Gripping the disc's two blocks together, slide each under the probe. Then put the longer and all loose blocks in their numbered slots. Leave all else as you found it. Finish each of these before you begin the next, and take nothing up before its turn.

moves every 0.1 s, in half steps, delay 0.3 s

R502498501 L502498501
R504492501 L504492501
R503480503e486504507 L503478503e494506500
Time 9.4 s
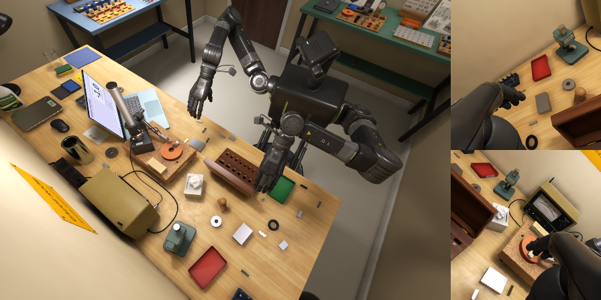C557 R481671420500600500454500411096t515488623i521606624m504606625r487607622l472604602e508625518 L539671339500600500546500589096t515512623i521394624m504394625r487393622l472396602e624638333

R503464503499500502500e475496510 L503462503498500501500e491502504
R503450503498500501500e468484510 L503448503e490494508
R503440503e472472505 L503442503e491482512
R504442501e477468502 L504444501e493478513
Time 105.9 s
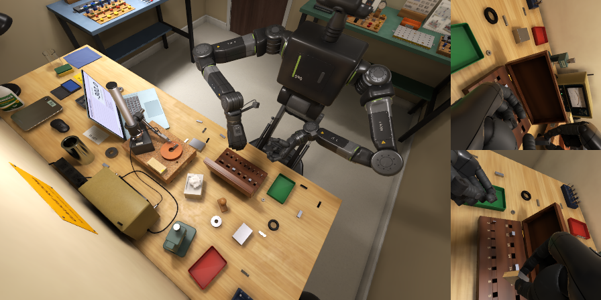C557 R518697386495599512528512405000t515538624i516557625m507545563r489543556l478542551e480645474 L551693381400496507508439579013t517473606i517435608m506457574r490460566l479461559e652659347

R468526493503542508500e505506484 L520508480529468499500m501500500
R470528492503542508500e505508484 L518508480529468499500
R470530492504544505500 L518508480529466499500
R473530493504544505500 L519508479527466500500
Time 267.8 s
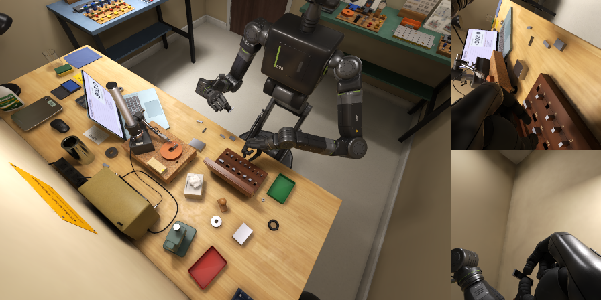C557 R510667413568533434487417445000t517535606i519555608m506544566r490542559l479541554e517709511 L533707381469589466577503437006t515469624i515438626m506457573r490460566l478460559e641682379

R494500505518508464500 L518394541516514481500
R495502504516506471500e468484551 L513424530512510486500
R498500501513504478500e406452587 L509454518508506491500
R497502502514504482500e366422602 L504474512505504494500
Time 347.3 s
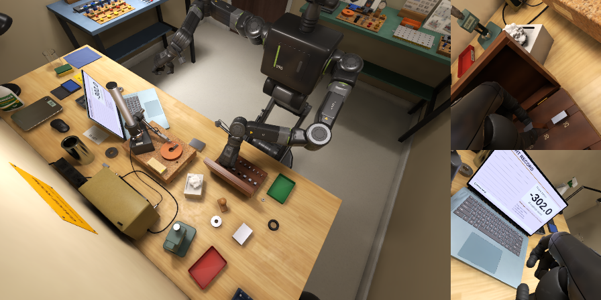C557 R424680486489598516404494472013t517527607i517567608m506543575r490540566l478539560e477625561 L510718375519598509556482580000t516463624i517444626m506455563r490457556l478458551e593660375

L504502495498500501500
L502502499492502496500
L501500504483504490500
L497500510478504487500
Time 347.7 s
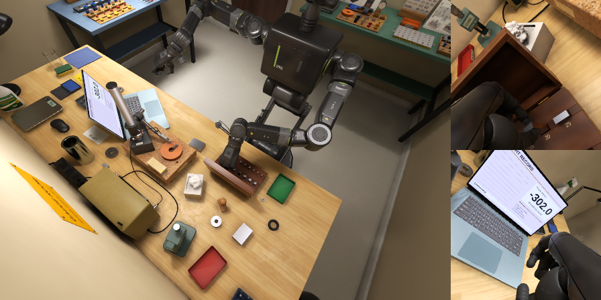C557 R424680486489598516404494472013t517527607i517567608m506543575r490540566l478539560e477625561 L510719374519598509556482580000t516463624i517444626m506455563r490457556l478458551e593660375

L497500510474502489500
L500500510474502492500
L502500509476502495500
L502502509480502497500
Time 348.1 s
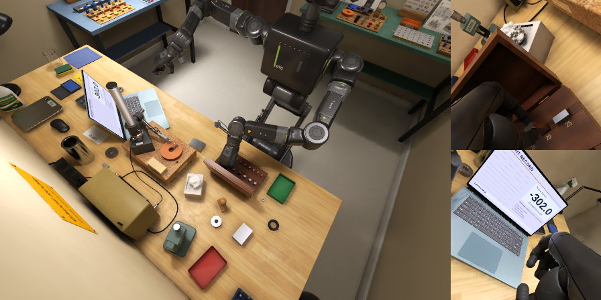C557 R424680486489598516404494472013t517527607i517567608m506543575r490540566l478539560e477625561 L510720374524597500557486581000t516464624i517445626m506455563r490457556l478458551e590660377

L502502506483500498500
L502502506489500498500
hold
hold
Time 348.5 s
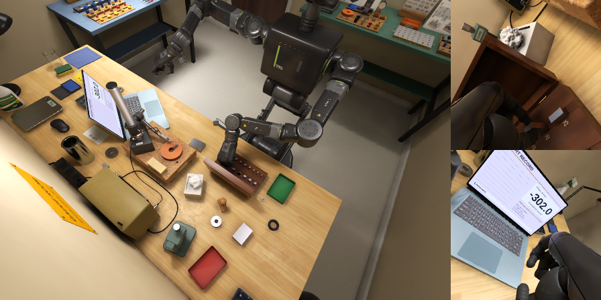C557 R424680486489598516404494472013t517527607i517567608m506543575r490540566l478539560e477625561 L510720376528595484558497582000t516464624i517445626m506455563r490457556l478458551e586660379

L502498499
Lt500489496i501511496
L501498502499500498500
L502500503496500498500
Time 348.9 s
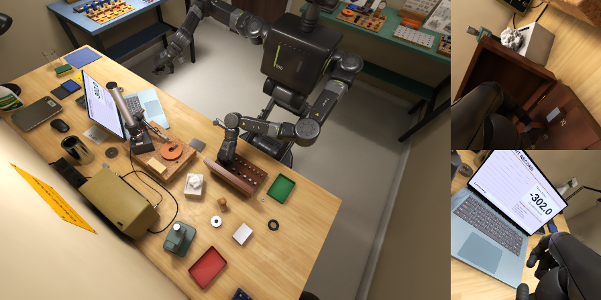C557 R424680486489598516404494472013t517527607i517567608m506543575r490540566l478539560e477625560 L510721376529594479558500582000t517464624i517445626m506455563r490457556l478458551e585660380

L502502503495500496500
L502506503495500496500
L502510503
L503512500
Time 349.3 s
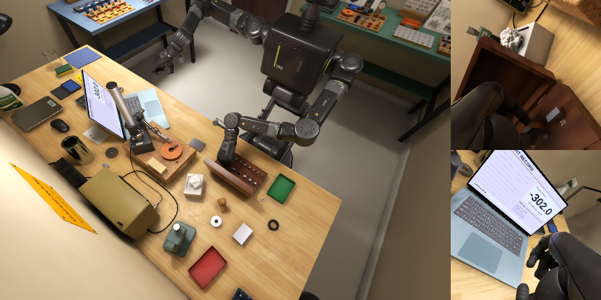C557 R424680486489598516404494472013t517527607i517567608m506543575r490540566l478539560e477625560 L510721376529593479558500582000t516464624i516445625m506455563r490457556l478458551e584660381

L503510500t500494498i501505498
Lt501500500i500501500
Lt500501500i500499500
L502498499t500501500i500499500
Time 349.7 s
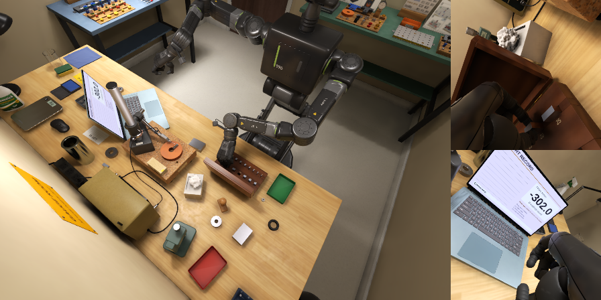C557 R424680486489598516404494472013t517527607i517567608m506543575r490540566l478539560e477625561 L510722377531592476558502582000t516464624i516445625m506455563r490457556l478458551e583661382

Lt500502500i500498500
Lt500502500i500497500
Lt500503500
Lt500502500i499497500m500500501r500500501l500500501
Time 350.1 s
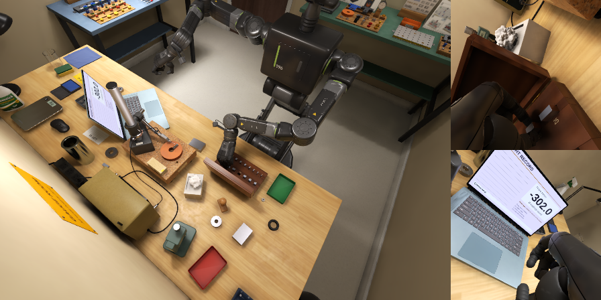C557 R424680486489598516404494472013t517527607i517567608m506543575r490540566l478539560e477625560 L510723377531592476558501582002t516466624i516443626m506455563r490457556l478458551e583662382

Lt499500500m500502504r500501502l501502503
Li499498500m500503505r500502506l501503504
Li500499500m500500505r500501504l500501504
Lm500500503l500500503
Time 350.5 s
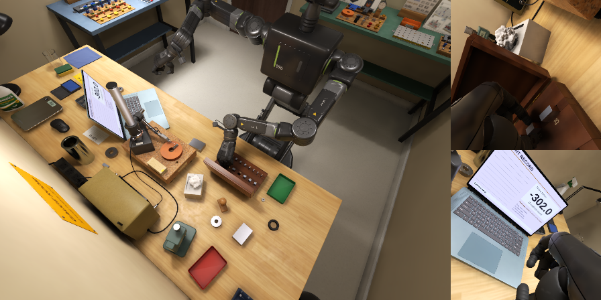C557 R424680486489598516404494472013t517527607i517567608m506543575r490540566l478539560e477625560 L510723377531592476558501582006t516468624i516441626m506455563r490457556l478458551e583662382

Lm500500502r500500502l500500503
Lm500500502
Lm500500502r500500502
L503496500m500500502r500500502l501500501
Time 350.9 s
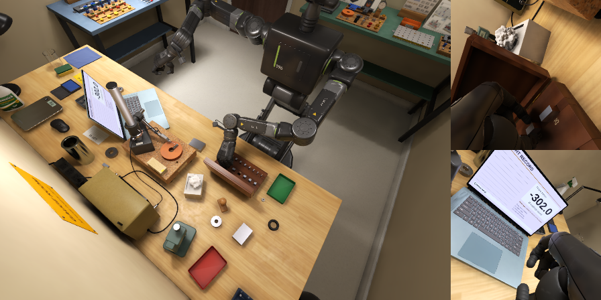C557 R424680486489598516404494472013t517527607i517567608m506543575r490540566l478539560e477625561 L510723377531592476558501582006t515468624i515438626m506457568r490459561l478460556e583662382

Lm500500502r500500502
Lm500500502l501500501
L502490499m500500502r500501501
L502478499m500499502r500501501
L507464500500504500500e505478486
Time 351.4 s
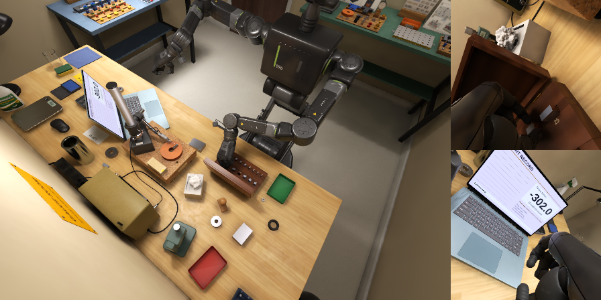C557 R424680486489598516404494472013t517527607i517567608m506543575r490540566l478539560e477625561 L510723377531592476558501582005t515468624i516438626m506457572r490459565l479460559e583662382

L521456502500512500500e521472472
L538450501503522500500
L560454503507532502500
L577456503508538504500
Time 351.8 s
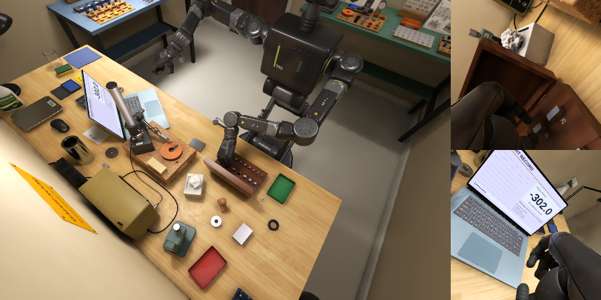C557 R424680486489598516404494472013t517527607i517567608m506543575r490540566l478539560e477625561 L510719377531592476559501581006t515468624i516438626m507456574r490460566l479460559e583660381

L586462506508540504500
L588466504507542502500
L589470506507542502500e617468463
L591472505507540502500e623466471
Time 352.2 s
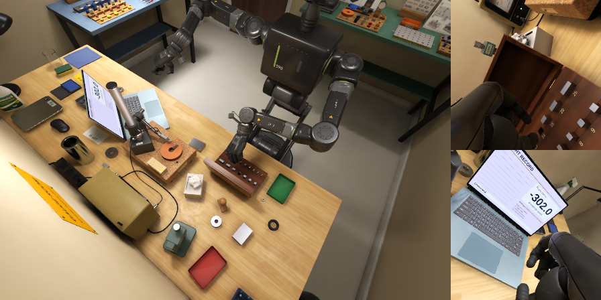C557 R424680486489598516404494472013t517527607i517567608m506543575r490540566l478539560e477625560 L520711377524593473573500569006t515468624i516438626m507456574r490460566l479460559e597655371

L591472505508540501500e627464480
L590476503508540501500e630468491
L587478503508540501500
L577482503507534502500
